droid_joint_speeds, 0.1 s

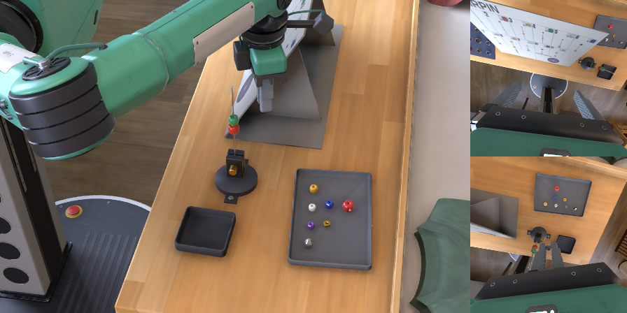R joints 123 45 -111 113 -68 84 43, 517 -200 1085, 1 0 -100, 33 -94 1, 12. L joints 120 31 -81 112 -57 102 -94, 420 80 1219, 0 0 -100, 0 -100 0, 110. Torso joints 605. Camera 652 -1160 1901, -14 70 -70, 99 16 -3

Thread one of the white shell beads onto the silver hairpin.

[0.31, -0.11, 0.05, 0.34, 0.31, -0.04, 0.40, 0.93, 0.01, 0.00, 0.01, -0.02, 0.01, 0.01, -0.01, 0.00, -0.009]
